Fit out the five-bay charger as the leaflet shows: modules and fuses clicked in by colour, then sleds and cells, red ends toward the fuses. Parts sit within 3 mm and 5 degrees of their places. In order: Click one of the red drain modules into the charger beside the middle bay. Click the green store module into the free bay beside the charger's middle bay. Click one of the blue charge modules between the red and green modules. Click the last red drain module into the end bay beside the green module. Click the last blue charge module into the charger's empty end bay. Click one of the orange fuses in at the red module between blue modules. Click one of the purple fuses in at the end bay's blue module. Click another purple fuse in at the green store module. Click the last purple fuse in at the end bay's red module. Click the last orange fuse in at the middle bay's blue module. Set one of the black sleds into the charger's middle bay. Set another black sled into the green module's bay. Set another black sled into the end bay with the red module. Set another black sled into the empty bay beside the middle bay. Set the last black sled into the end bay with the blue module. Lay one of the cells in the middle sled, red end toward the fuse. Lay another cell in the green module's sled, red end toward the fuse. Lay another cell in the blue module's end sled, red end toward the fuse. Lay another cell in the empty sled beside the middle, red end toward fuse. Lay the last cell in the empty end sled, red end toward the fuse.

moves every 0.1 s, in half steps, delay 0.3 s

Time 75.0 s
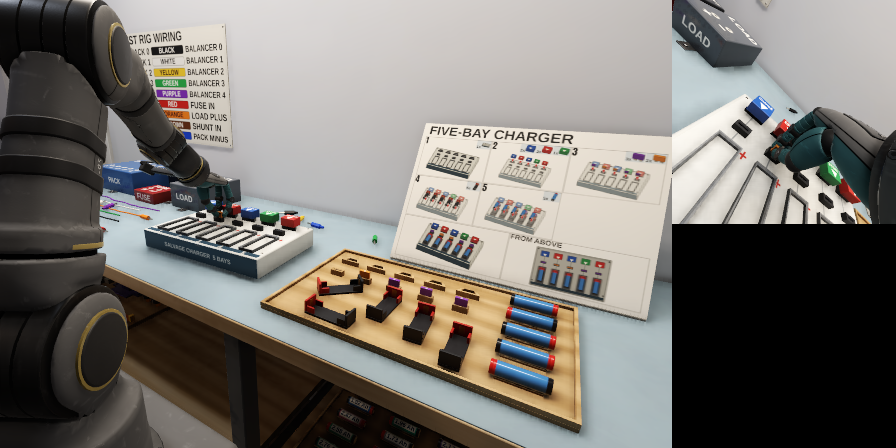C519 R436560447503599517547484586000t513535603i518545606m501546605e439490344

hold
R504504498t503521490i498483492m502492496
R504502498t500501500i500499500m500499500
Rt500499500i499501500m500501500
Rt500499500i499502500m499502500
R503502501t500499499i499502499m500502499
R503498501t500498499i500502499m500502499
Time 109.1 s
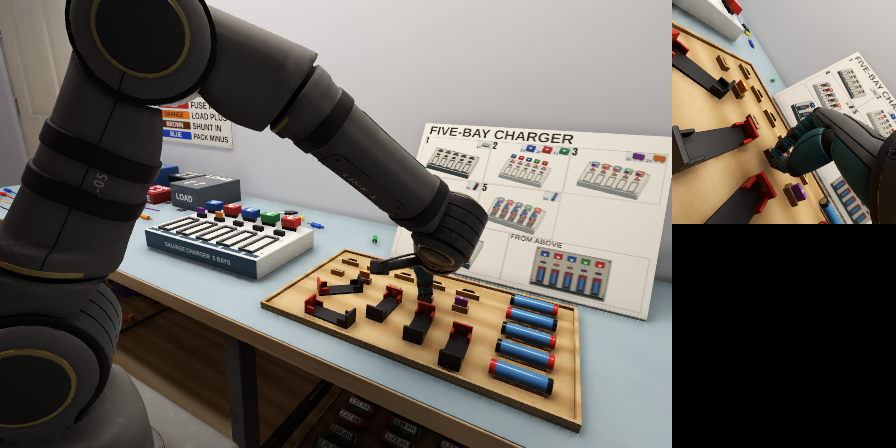C519 R536568380513596525512473596003t508527604i517531601m503554605e466490325

R501486502
hold
hold
hold
R501500502497512504500t504500501i501507503m500497500
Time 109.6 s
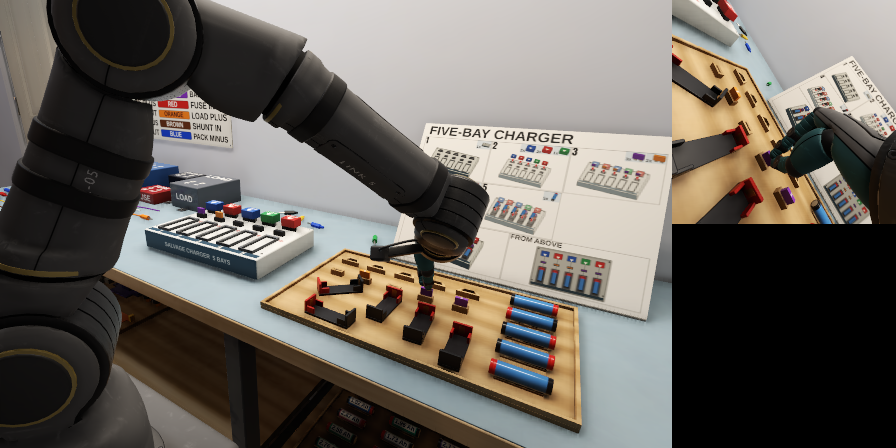C519 R536564380512596525512473596003t508527604i517531601m503554605e464489324

R501500502495526509500t504499501i501521505m500498500
R502500504493536512500i501520504
R501498502491542513500i500515502
R502498504491542513500
R502500504488542512500
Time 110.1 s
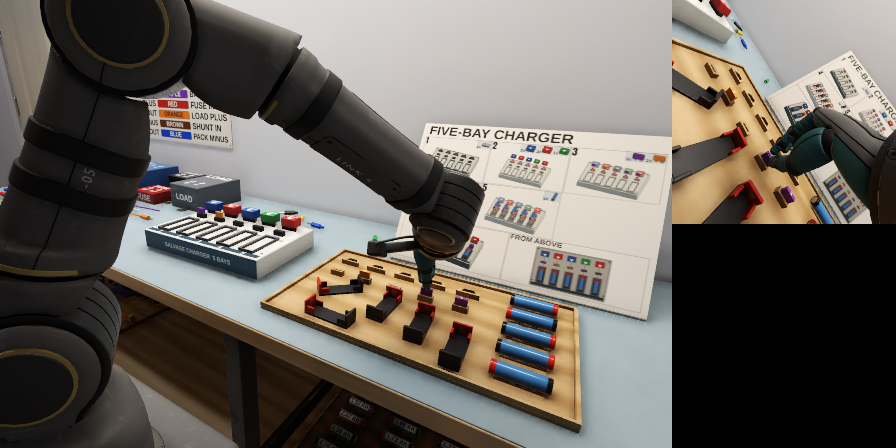C519 R536564380512597522522476594011t512526605i518546605m503552605e462488324

R505502506490536511500
R509504509493530508500
R508504507496520506500
hold
hold
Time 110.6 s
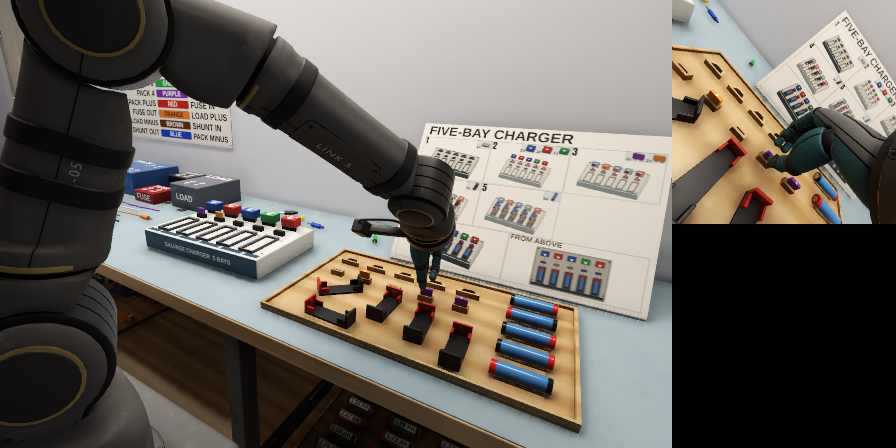C519 R537564381508599513547485587014t512526605i517552605m503552605e458487325

R501500502
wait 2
R503506501
R503514501
R504520498501500497500
R502522499
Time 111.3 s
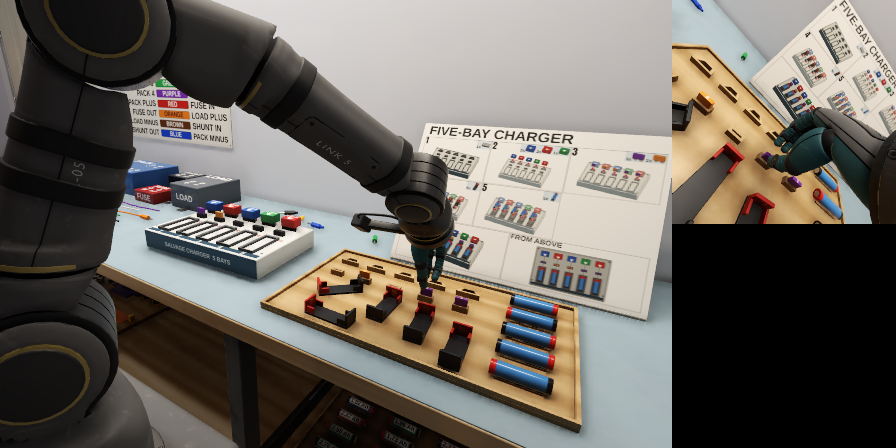C519 R537565381507599512552486584014t512526605i517552605m503552605e459487325

R502518499
R503514501500500500500
hold
hold
hold
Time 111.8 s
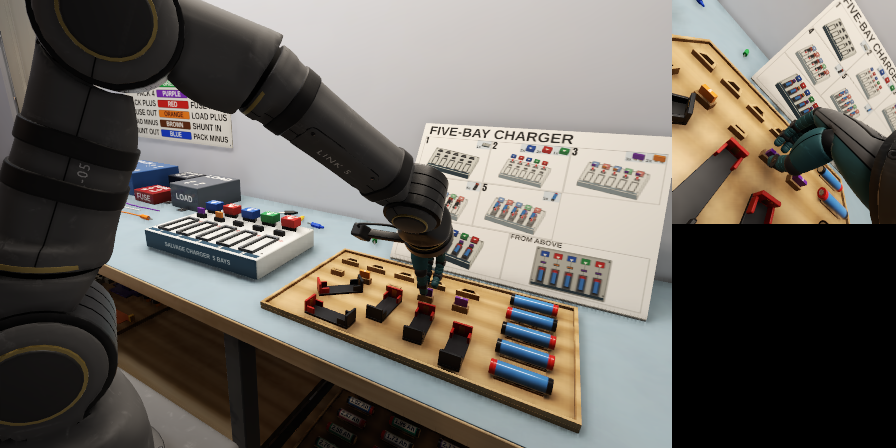C519 R538568381508599513552485584014t512526605i517552605m503552605e460488326

R500500500
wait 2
Rt500507500i500495500m500495500
hold
Rt500507500i500494500m500494500
Rt500507500i500494500m500494500
R500488500t500502500i500494500m500494500
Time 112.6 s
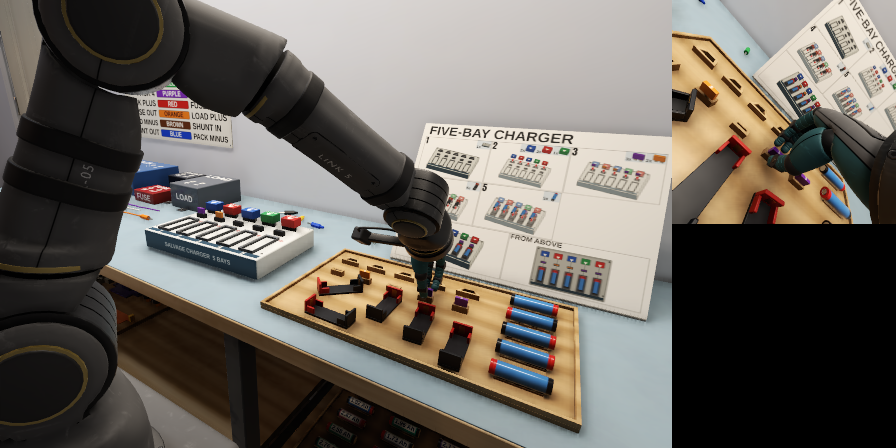C519 R538569381508599513552485584010t512528605i517550606m503550606e460488326

R499468503t501506498i500497499m501499499
R489442514t502513495i500494497m501498498
R473418535500498500500t502520492i499491495m501497497
R449412560t502520491m500495497
R426422585500496500500t502521492i499489495m500493497
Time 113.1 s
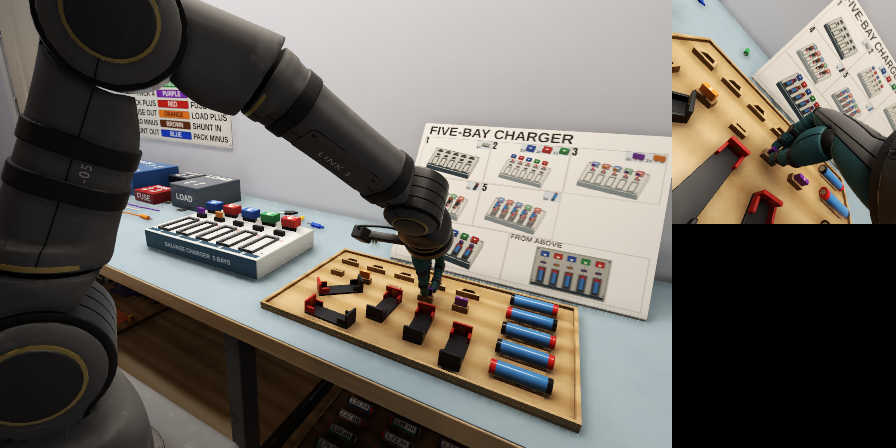C519 R538567382508599513551485584002t512531606i518545606m503546606e459487325

R407440598m500492497
R395458604500496500500t502518493i499487495
R388474603
R382484601502496499500
R376492598
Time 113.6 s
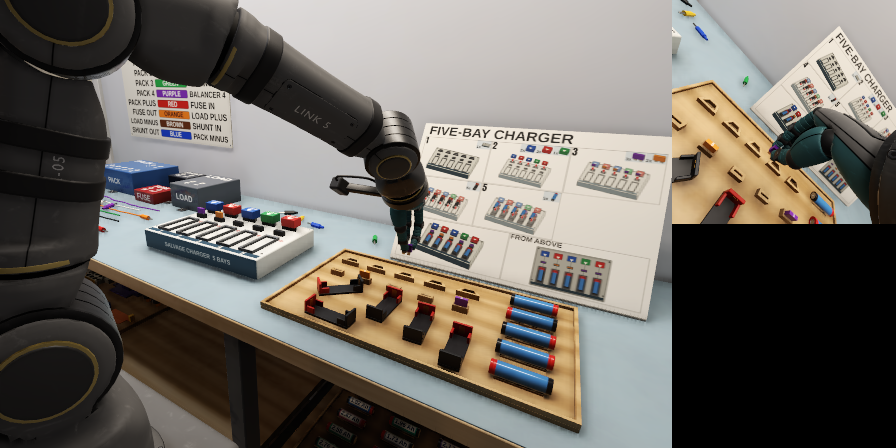C519 R526552394508599513550485585000t512534605i518546606m503546606e450485323

R373494595503496501500
R369496588
R367498582503496501500
R363500575
R361500572502496499500
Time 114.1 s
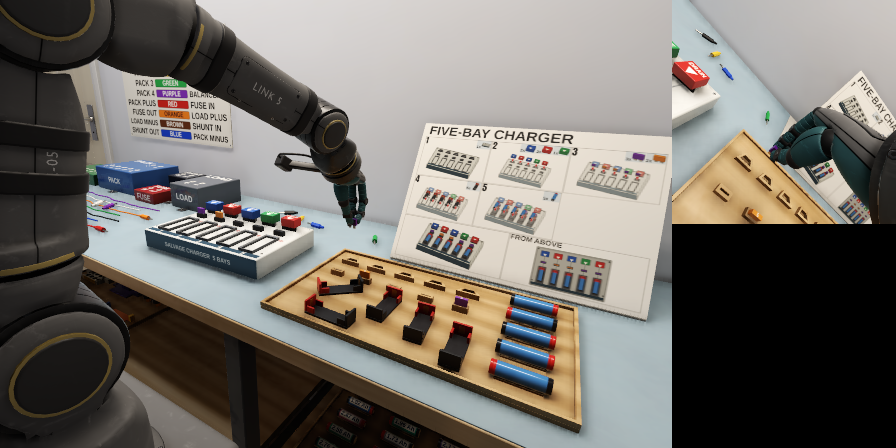C519 R503550414508599513548485586000t513533605i515546606m503545606e445484323

R359504566
R358510560500496500500
R372524548
R401540534
R437544522
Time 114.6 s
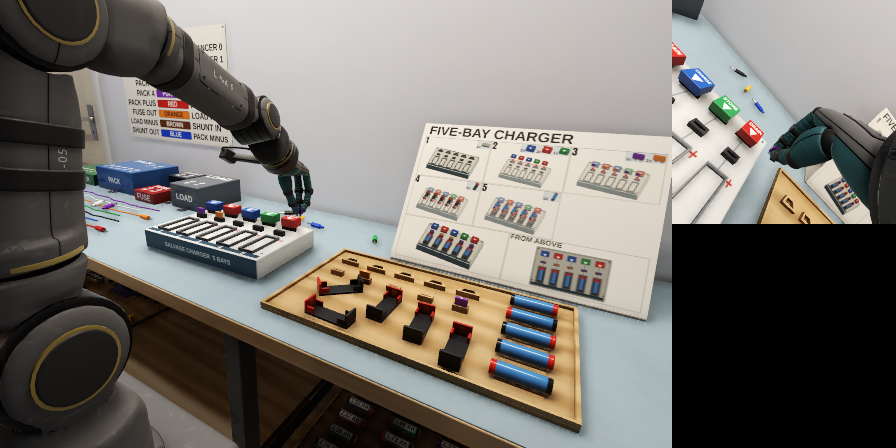C519 R477550428508599514546484588000t513533605i515546606m503545606e443485326

R468532511
R487518504t501519493i501486494m501494497
hold
hold
hold
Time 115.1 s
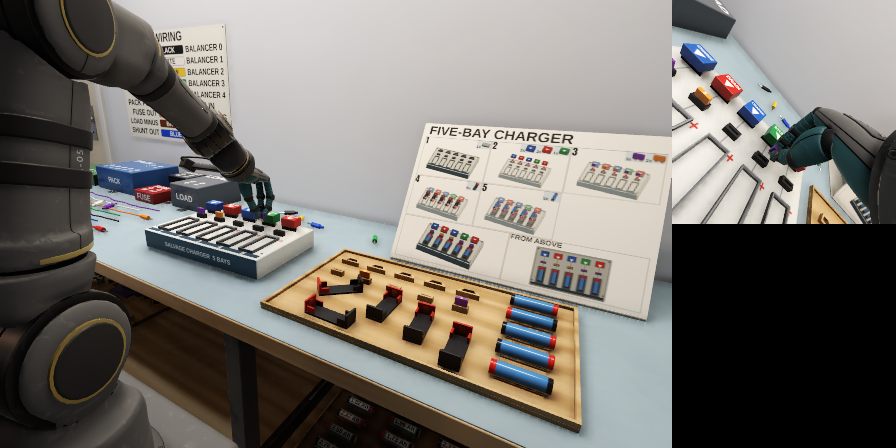C519 R461556434507599514545484588000t513533605i515546606m503545606e443485330

hold
hold
hold
R504498498
hold
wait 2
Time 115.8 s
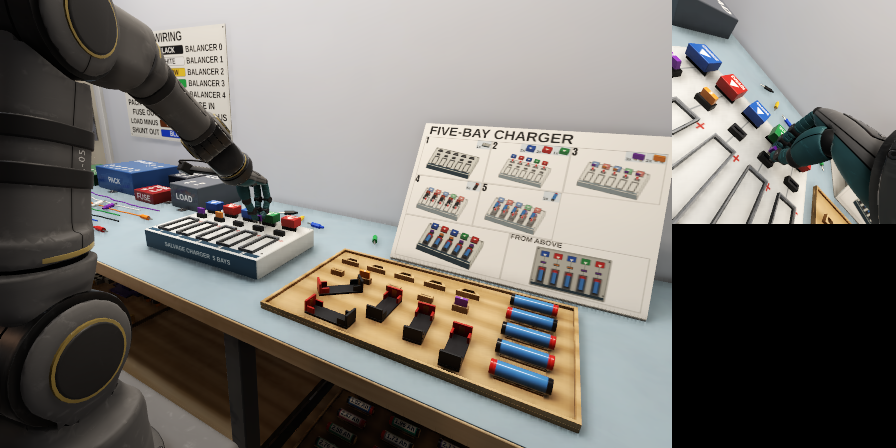C519 R460557434507599514545484588000t512533605i517545606m504545606e443485330

hold
R502502499500506500500
R500506500501510497500
R500508500501510497500
R500508500
R502508499
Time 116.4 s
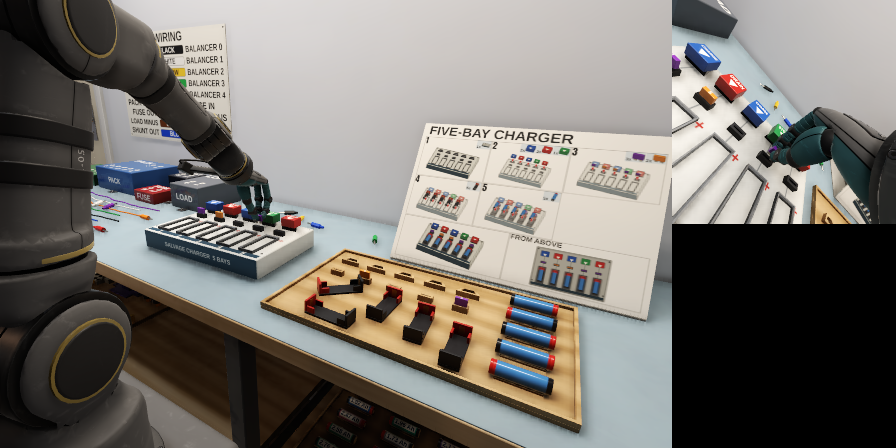C519 R460557434507599514546484587000t512533605i517545606m504545606e443485330

R502508499
R502508499i500488495
R503508501
hold
R503506501
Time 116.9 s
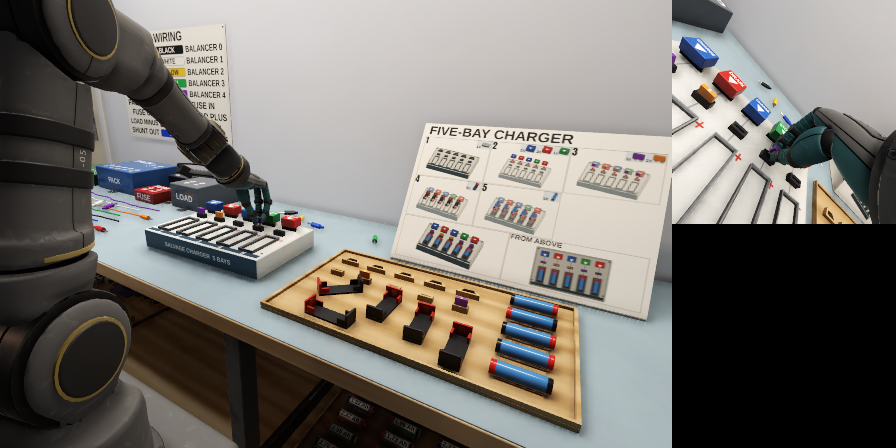C519 R460558433509599514549483586000t511533605i516545606m504545606e443486331

hold
hold
R503510501t505531485i499482491m500490495
R503516501t508542472i498473484m500485492
R503522501t508544469i498472482m500484491
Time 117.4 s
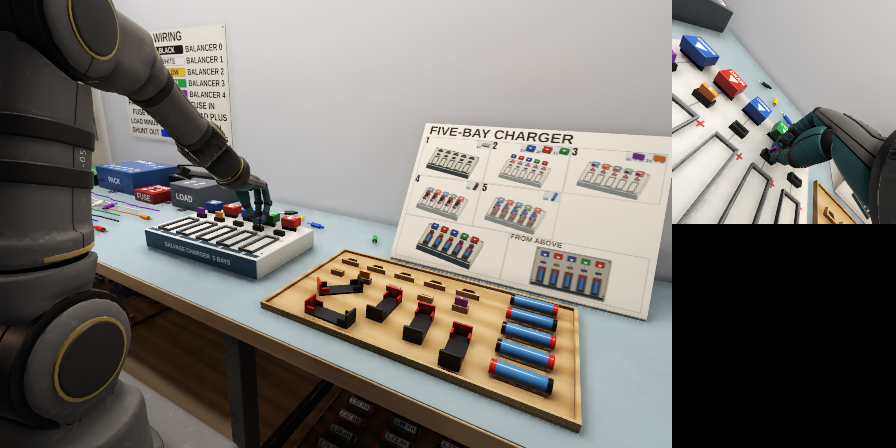C519 R460559433509599514549483586000t511533605i517545606m504545606e443486331

R501526502i497472482
R503532501t508543469
R503536501i497471481m500483490
R503534501
hold
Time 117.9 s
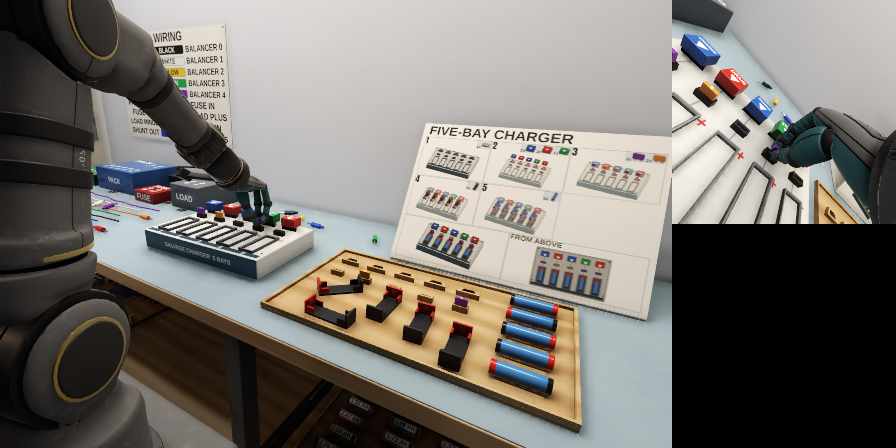C519 R460560433509598515549483586000t511534605i518545606m504546606e443486332

R503520501
R504510500
R504506500
hold
hold
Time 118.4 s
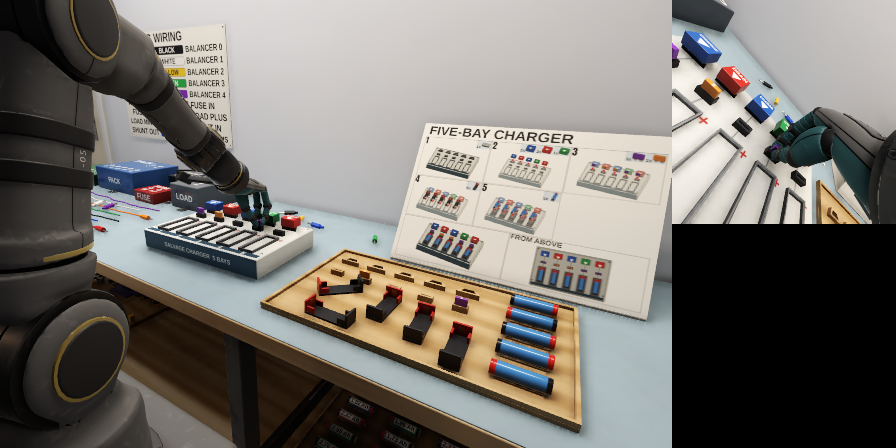C519 R460560433510598515549482586000t512534605i518545606m504546605e443486332

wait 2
R504504500t506535479i498477487m500487493
R504502500t502513495i499492497m500495498
Rt500499500i500501500m500501500
Rt500499500i500501500
Rt500499500i500502500m500502500
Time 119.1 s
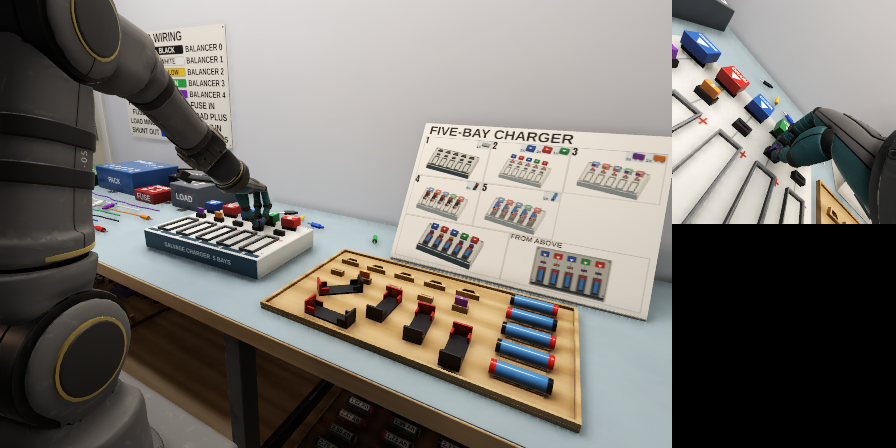C519 R460560433509599514549483586000t512534605i518545606m504546605e443486332

R503498501t500499500i500502500m500502500
R502484499t500494499i500505499m500506499
R503470501498500501500t500492499i500506499m500506499
R502468504492498506500t501494499i500504500m500504500
R503474505486494511500t501498500m499500500
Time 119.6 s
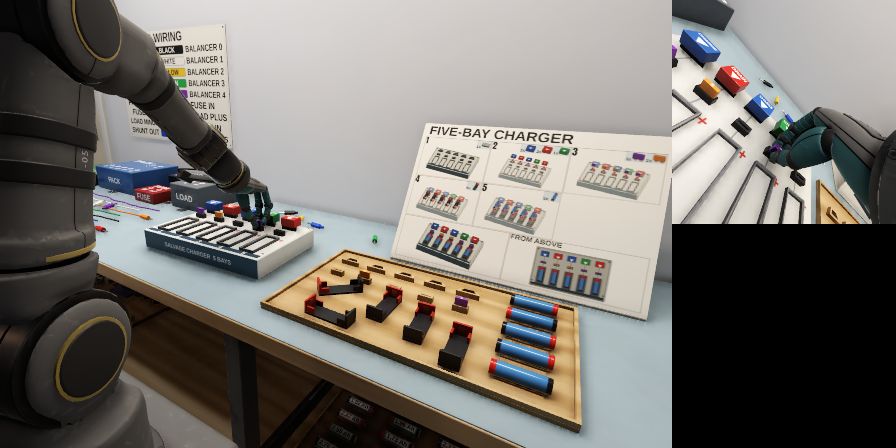C519 R460560433509599514549483586005t512531605i518548606m504549606e443486332

R501486506486494511500
Ri500499500
Rt500501500
hold
hold
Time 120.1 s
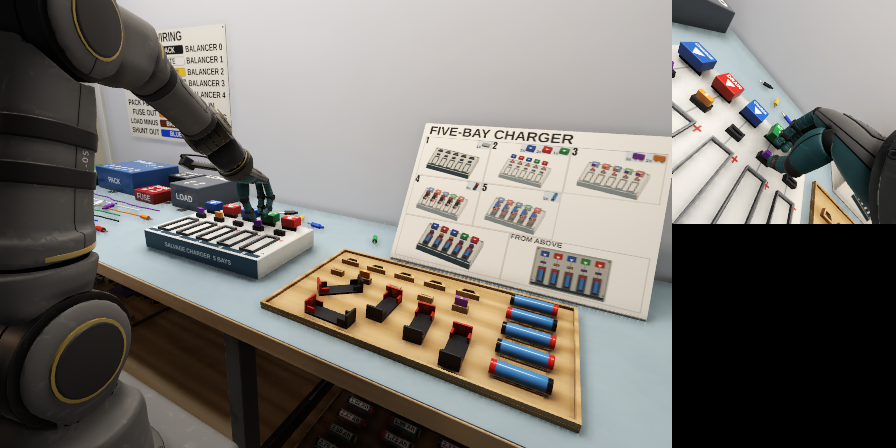C519 R460556434505600508548491587014t513526604i518553606m503553605e444486332

R502500499
R504496498i500501500
R516482497
R536468496
R573462491
R608468485
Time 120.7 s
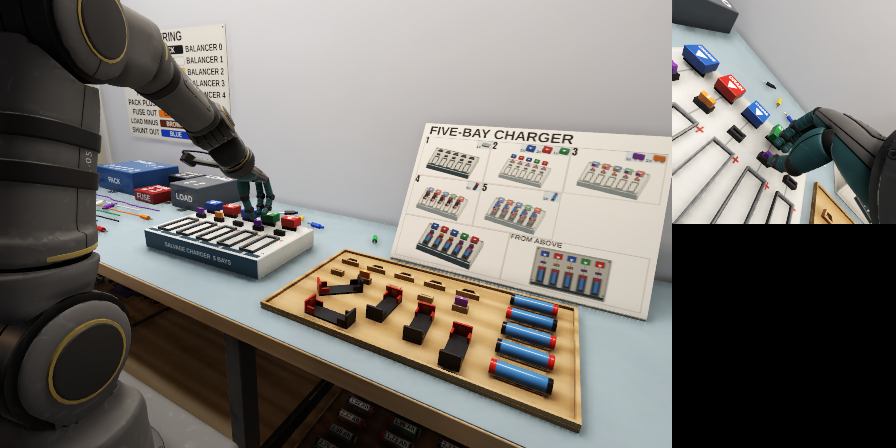C519 R460555434504600507547492588014t513526604i518552606m503552605e444486332

R637480476502502499500
R649488468
R651496458504502498500
R652498451504502498500
R649498441
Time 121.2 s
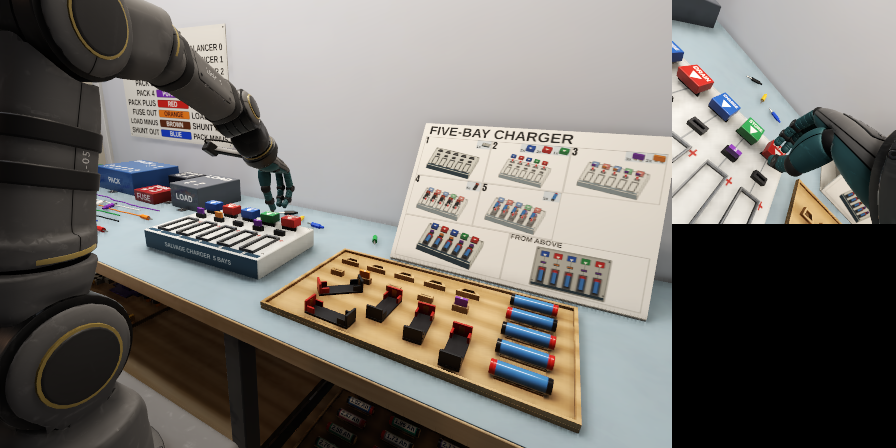C519 R476550431504600507547492588014t513526604i518553606m503552605e446486330

R646498434503504496500
R639500424
R633500418
R629500409502502499500
R624500402504502498500
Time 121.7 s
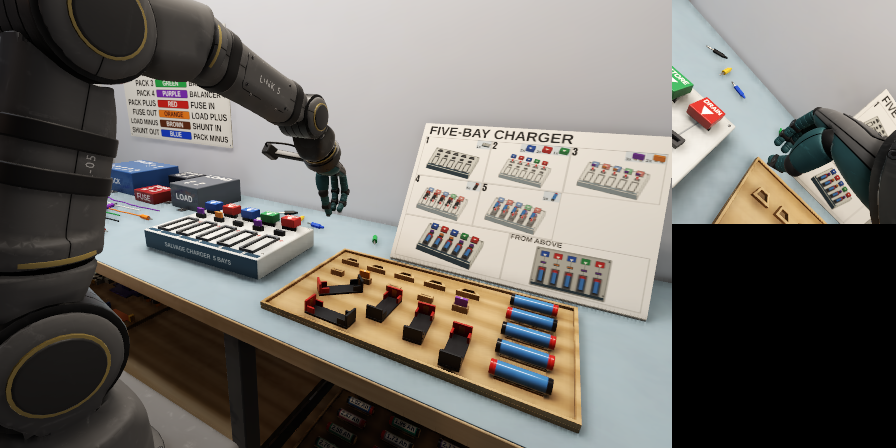C519 R505549421505599509549490587014t513526604i518553606m503552605e452486329

R618504394
R610510387
R603516381501502497500
R596524378501502497500
R587540378503502496500
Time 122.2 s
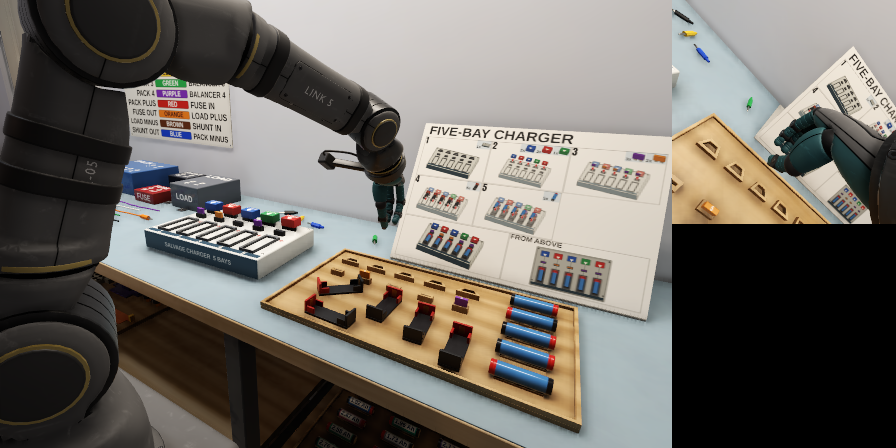C519 R529550403505599510550488586014t513526604i518553606m503552605e458487326

R577556383
R558568408502502499500
R538570435502502499500
R519554466
R508532485
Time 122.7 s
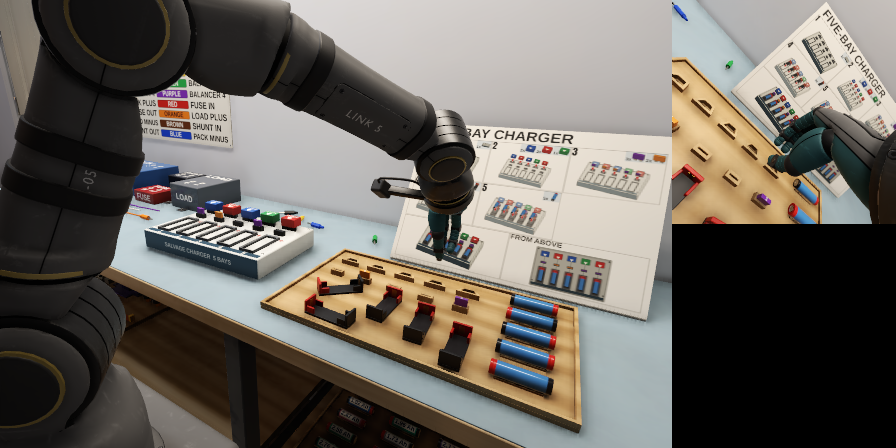C519 R546556381507599512551486585014t513526604i518553606m503552605e465489322

hold
hold
hold
R500500500
hold
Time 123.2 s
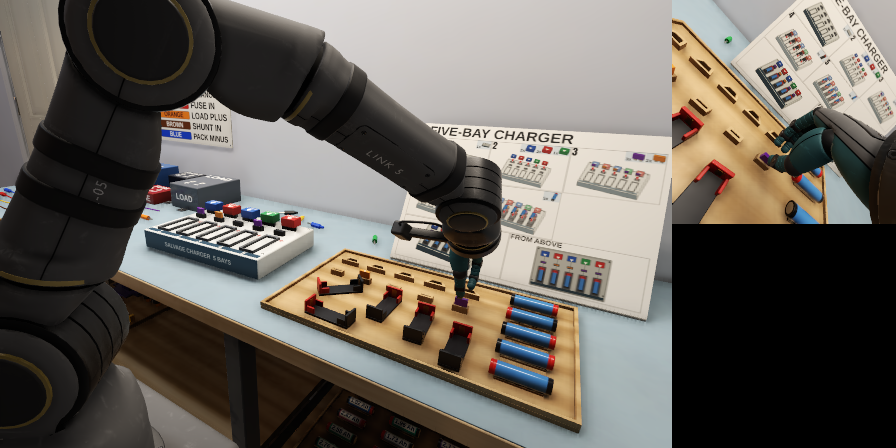C519 R549565374507599512551486585014t513526604i518553606m503552605e468490321

R499506498
R499514498
R499520498
R500522500
R500518500
R501514502
hold
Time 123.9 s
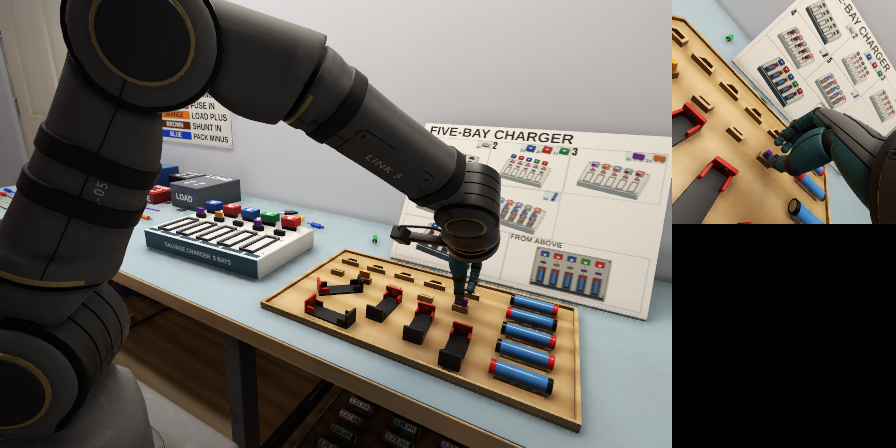C519 R549567374507599512551486585014t513526604i518553606m503552605e469491321

R501504502
hold
hold
hold
hold
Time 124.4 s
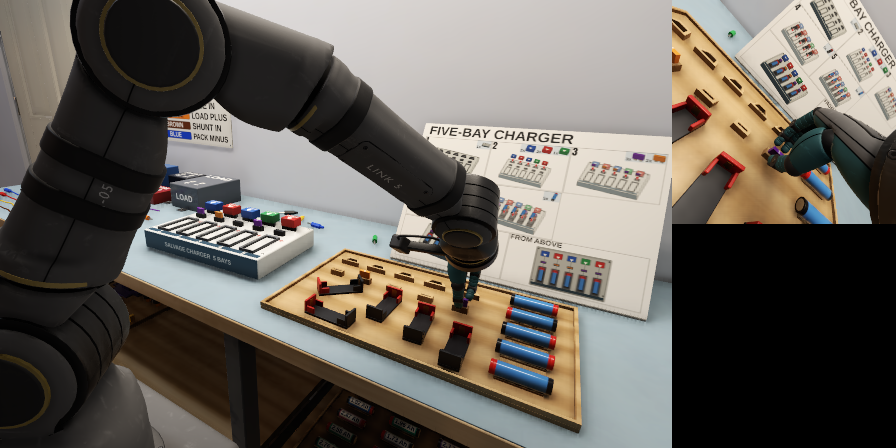C519 R549569374507599512551486585014t513526604i518553606m503552605e469491321

R500500500
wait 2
Rt500505500i500494500m500496500
hold
Rt500505500i500494499m500496500
Rt500505500i500493499m500495500
Rt500504500i500494500
Rt500499500i500501500m500495500
Rt500505498i500498498m500499499
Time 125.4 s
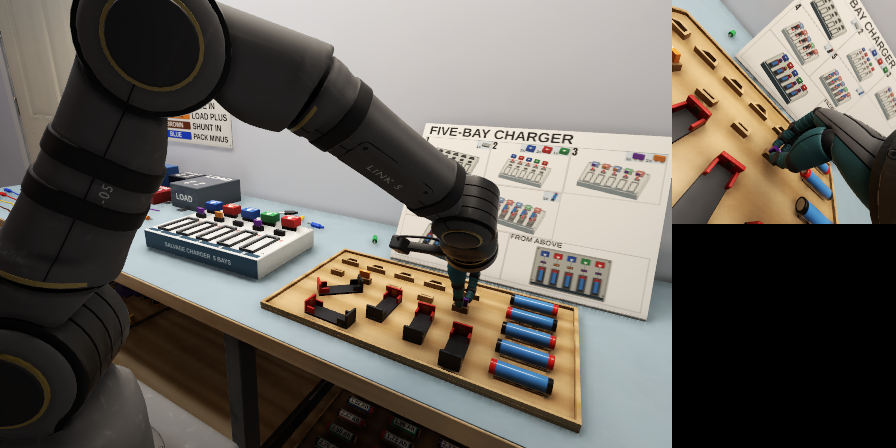C519 R549569374507599512552486585004t513531605i518547605m503548605e469491321

Rt501512496i499494497m501498499
Rt502518493i499490496m501498498
Ri499489496m501496498
R498488501m500495497
R499468503
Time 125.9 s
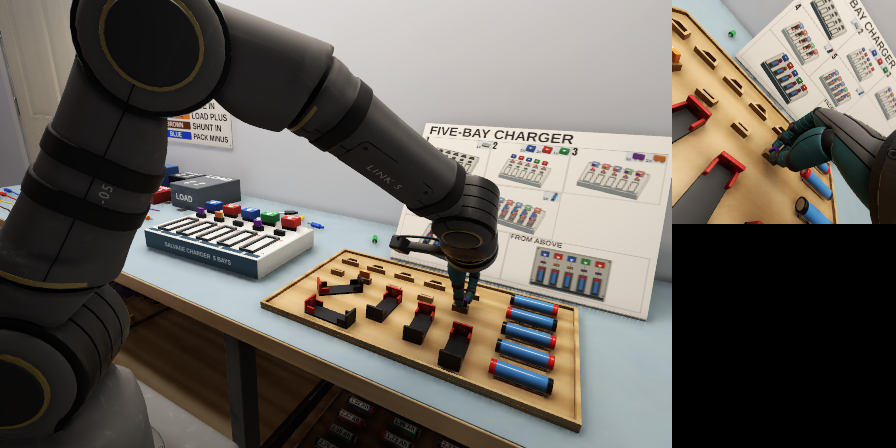C519 R549569374507599512552486585001t513532604i518546605m504546605e469491321

R495442518i499489495
R490422547
R479416581500498500500
R466426610
R455442626500496500500
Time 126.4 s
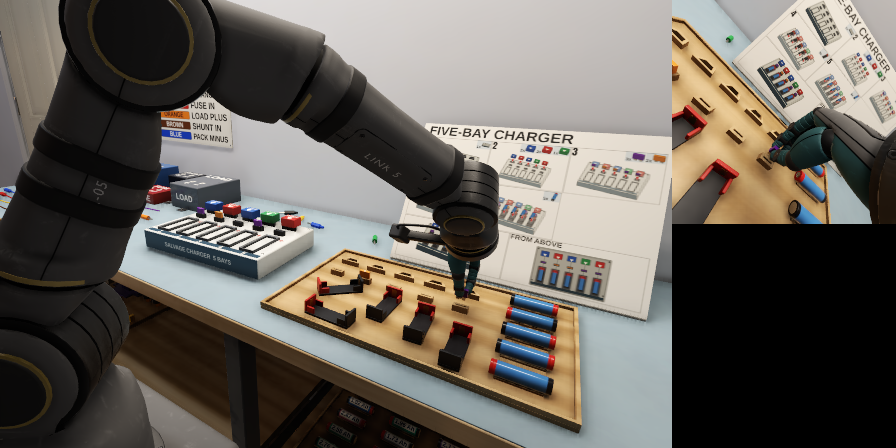C519 R549562376507599512551486585000t513533604i518545605m503546605e467490321

R445458635
R432470635502496499500
R421480631
R409486624502496499500
R396492615502496499500
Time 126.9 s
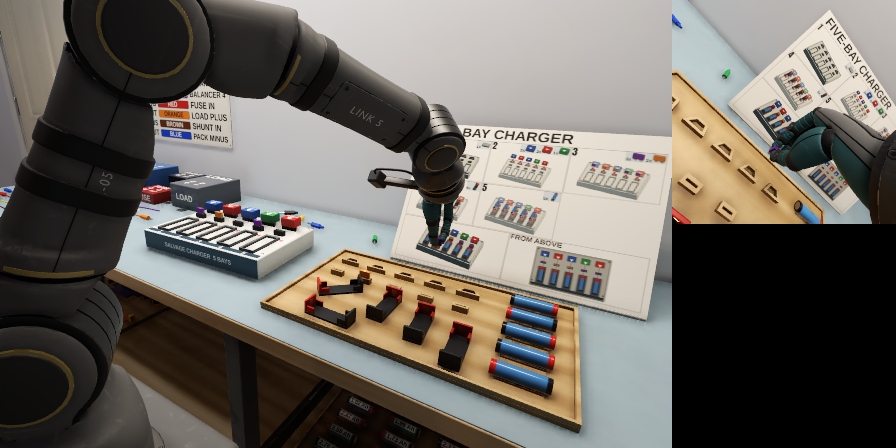C519 R540551399507599512550486586000t513533604i518545605m503546605e463489327

R384496600502496499500
R373498586502496499500
R363500571502496499500
R357500554
R350500539502496499500
